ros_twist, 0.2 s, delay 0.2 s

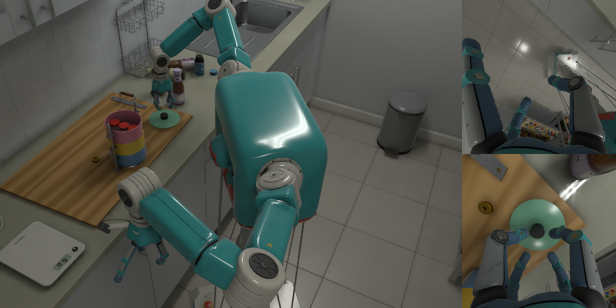R 274 -556 95, -1 -1 -100, -77 64 0, 47, tips 0 -30 123, 30 0 123, 0 30 123, -30 0 123. L 363 344 300, 0 0 -100, 67 -74 0, 43, tips 0 28 123, 96 0 109, 0 -28 123, -96 0 108. Base. Camera 319 1006 1167, -16 -74 -66, -98 19 2

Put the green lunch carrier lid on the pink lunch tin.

right_twist: {linear: {x: 0.004, y: 0.004, z: -0.090}, angular: {x: 0.00, y: 0.00, z: -0.02}}
right_gripper: {position: 0.046}
right_thumb: {thumb_x: 0.000, thumb_y: 0.000, thumb_z: 0.000}
right_index: {index_x: 0.000, index_y: 0.000, index_z: 0.000}
right_middle: {middle_x: 0.000, middle_y: 0.000, middle_z: 0.000}
right_ring: {ring_x: 0.000, ring_y: 0.000, ring_z: 0.000}
left_twist: {linear: {x: 0.000, y: 0.000, z: 0.000}, angular: {x: 0.00, y: 0.00, z: 0.00}}
left_gripper: {position: 0.043}
left_thumb: {thumb_x: 0.000, thumb_y: 0.000, thumb_z: 0.000}
left_index: {index_x: 0.000, index_y: 0.000, index_z: 0.000}
left_middle: {middle_x: 0.000, middle_y: 0.000, middle_z: 0.000}
left_ring: {ring_x: 0.000, ring_y: 0.000, ring_z: 0.000}
cmd_vel: {linear: {x: 0.000, y: 0.000}, angular: {z: 0.00}}
